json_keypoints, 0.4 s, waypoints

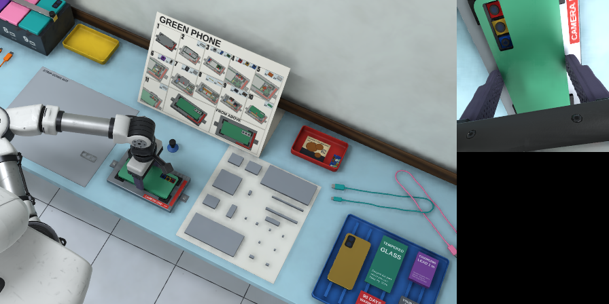R 632 -48 38, -1 -1 -100, -100 -2 1, 75. Base. Camera -40 -593 1627, 46 21 -86, 47 -88 4
{"arm": {"points": [632.7, -46.9, 158.0, 679.3, -46.9, 37.7, 584.5, -48.3, 38.3]}, "base": [0.0, 0.0, 0.000]}

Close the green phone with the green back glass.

{"arm": {"points": [632.6, -46.9, 153.7, 686.3, -46.9, 33.4, 577.5, -48.4, 34.0]}, "base": [0.0, -0.1, 0.000]}
